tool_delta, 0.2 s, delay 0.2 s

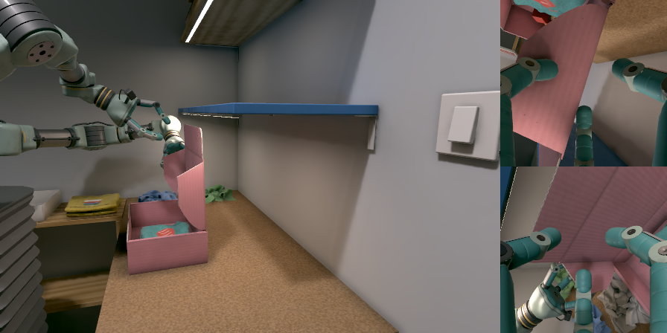R -263 55 916, 80 53 28, -50 85 -18, 49, tips 0 -33 147, 28 16 147, -28 16 146. L -233 199 1069, 37 58 -73, 37 62 69, 58, tips 0 39 146, 31 -18 146, -32 -18 146. Base. Camera 385, 0 17 99, 100 -1 0

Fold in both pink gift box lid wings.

R500500500500500500499t500500500i499500500m501500500 L508491499495502505511t500501500i509494502m496497501 B500500500
